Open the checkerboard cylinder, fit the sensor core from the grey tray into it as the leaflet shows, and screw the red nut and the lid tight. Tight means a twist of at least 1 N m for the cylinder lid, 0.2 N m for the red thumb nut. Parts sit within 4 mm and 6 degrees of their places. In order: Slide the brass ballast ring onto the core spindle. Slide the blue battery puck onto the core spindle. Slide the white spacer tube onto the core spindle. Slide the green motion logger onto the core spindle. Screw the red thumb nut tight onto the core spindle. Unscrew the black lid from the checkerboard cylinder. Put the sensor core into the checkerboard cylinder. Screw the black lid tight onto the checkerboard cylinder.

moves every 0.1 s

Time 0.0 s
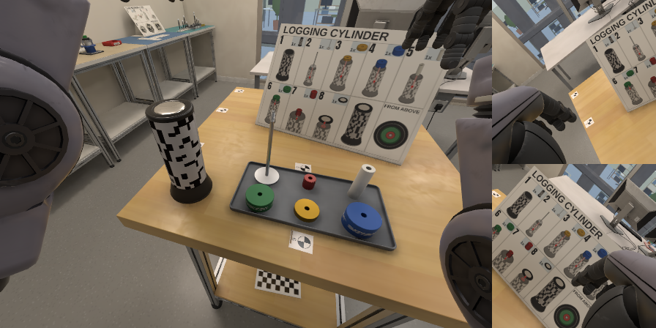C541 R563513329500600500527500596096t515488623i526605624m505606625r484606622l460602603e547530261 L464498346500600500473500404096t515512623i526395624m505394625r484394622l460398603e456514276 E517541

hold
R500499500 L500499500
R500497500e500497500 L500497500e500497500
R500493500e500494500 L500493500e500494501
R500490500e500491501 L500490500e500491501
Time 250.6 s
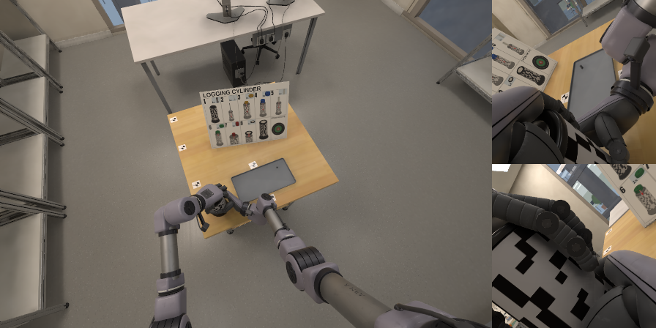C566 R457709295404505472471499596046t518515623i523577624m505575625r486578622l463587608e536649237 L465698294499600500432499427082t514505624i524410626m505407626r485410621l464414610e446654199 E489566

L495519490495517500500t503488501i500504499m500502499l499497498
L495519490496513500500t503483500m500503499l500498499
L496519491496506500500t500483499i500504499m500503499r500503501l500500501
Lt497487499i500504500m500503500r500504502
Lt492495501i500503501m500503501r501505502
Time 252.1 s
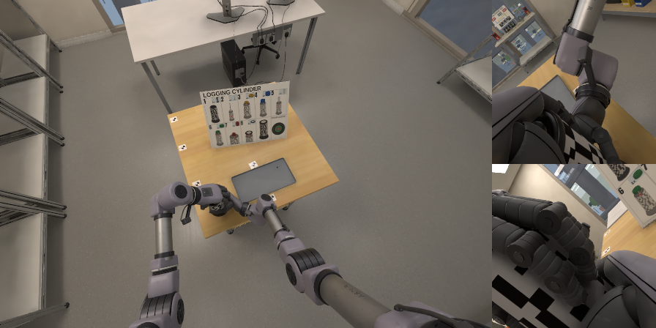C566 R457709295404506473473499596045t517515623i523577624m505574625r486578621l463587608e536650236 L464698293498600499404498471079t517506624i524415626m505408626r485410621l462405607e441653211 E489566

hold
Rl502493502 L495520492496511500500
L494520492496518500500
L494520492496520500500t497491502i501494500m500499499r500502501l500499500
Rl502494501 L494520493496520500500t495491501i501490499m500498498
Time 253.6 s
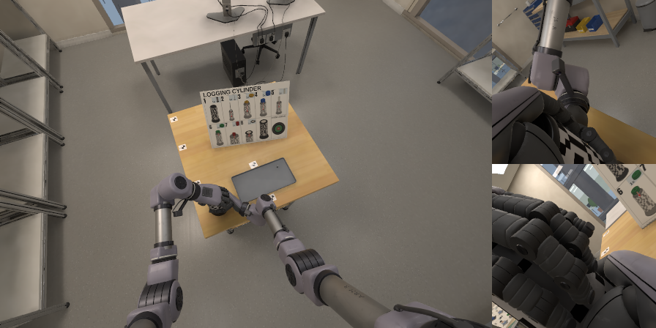C566 R456709295403506474474499597045t517515623i523578624m505574625r486579621l463590608e535650236 L462698292499600501400499504079t513503624i524412626m505406627r485408621l462405606e440651218 E489566

Rl503493502 L501497500499498499500t491492500m500504498r501510502
Rl503493502 L500497500499500499500
Rt497536491l504493502 Lt495491500m500500499r500501500
Rl504493502 L499500501499501500500t496491500m500498500r500498499l501502501
Rl504493502 Lr500498499l501503501
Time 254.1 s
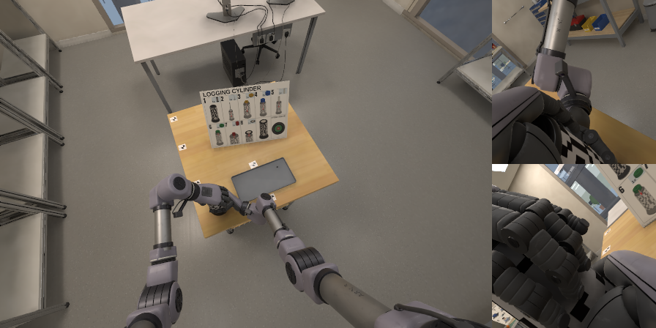C566 R456709295404506473472499596045t517516623i523578624m505573625r486579621l463590608e536649237 L463697292500600501400500500072t509498624i524412626m505410625r485410622l462405606e439651217 E489566

Rl504493502 Lt497497500l501502501
Rl504493502 Lt499501500m500501500l500499500
Rl504493502 L500498501499500500500t500503500m500501500r500502501
Rl504493502 L501489502499494500500t500503500i500499500m500500499r500501501l500499499
Rl504493502 L501478504500488500500t500502500i500498500m500499500r500500501l500499500
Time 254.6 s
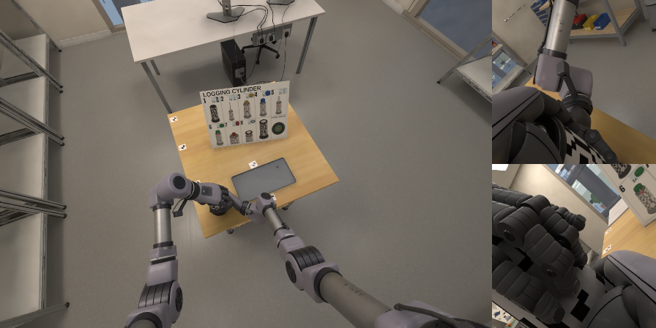C566 R457709295404506471471500596044t517516623i523578624m505573625r486578621l463590608e536649238 L463695293499600500400499497073t509498624i524412626m505409625r485409621l462405606e440651217 E489566

Rl504493502 L501474504500485499500t500502500i500498500m500498500r500499500
Rl505493502 L502474504499485499500t500504500i500496500m500497500r500497500l499497499
Rl505493502 L501472505499490500500t502507500i501492500m500493500r499493500l499496498
Rl505493502 L501473507500496500500t504509500i501490500m500491500r499491500l499495497
Rl505493502 L500481508500504500500t505510499i501491500m500489501r499492500l499496498
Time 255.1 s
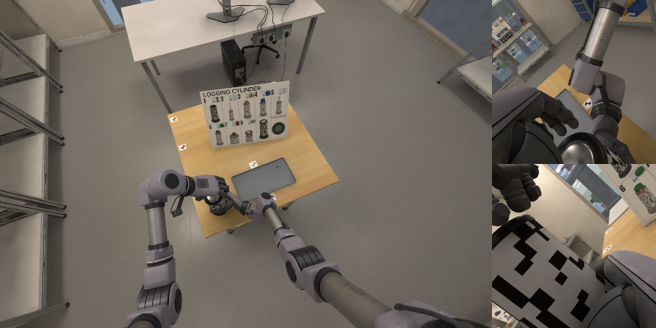C566 R457709295404506471471499596044t517516623i523578624m505573625r486578621l463590608e536649238 L463680296500600500403500476089t511506624i525402626m505401625r485402622l461400604e439651217 E489566

Rl505494502 L499489507500512500500i501493499m500492500r499493500
Rl505494502 L499493506500516500500i500495499r500495500
Rl505494502 L499495505500514500500t501501500
Rl505493502 L499497503500509500500
Rl505493502
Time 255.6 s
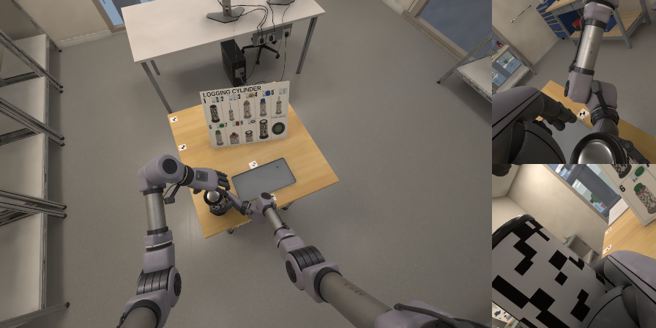C566 R457709295404506471471500596044t517516623i523578624m505573625r486578621l463591608e536649238 L462676299500600500400500498096t515512623i526396625m505394625r484394622l460397603e438648227 E489566

Rl505493502 Ll500501500
Rl506493502
Rt498528494i499486498m500494498r500496500l504496501 L498500499500499500500
R502503498t499509499i500495500m500498500r500499500l501499501 L481497495500495500500
R501501498t500499500i500501500m500501500r500501500l500501500 L462494492500491500500
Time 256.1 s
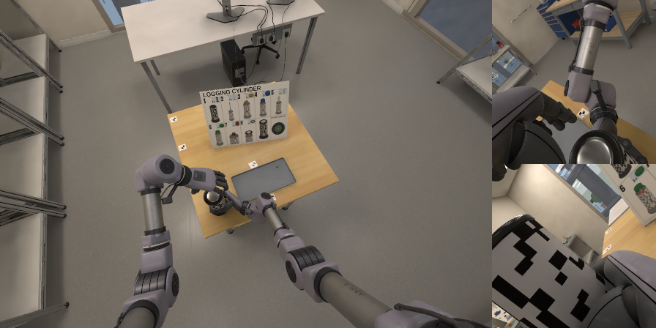C566 R457709295404506471471500596046t517515623i523578624m505573625r486579622l463591608e536649238 L459675298499600500400499496096t515512623i526396625m505393625r484394622l460398603e435648225 E489566

R500500499 L453493490500489500500
R499499499t500501500i500501500m500501500r500501500l500499500 L453493490499489500500
R499498499t500501500m500501500r500501500l500500501 L453493490499490500500
Rt500499500i500502500m500503499r500503500l499504499 L456493491500491500500
Rt500495501i501507501m500509500r499506500 L473496495500494500500
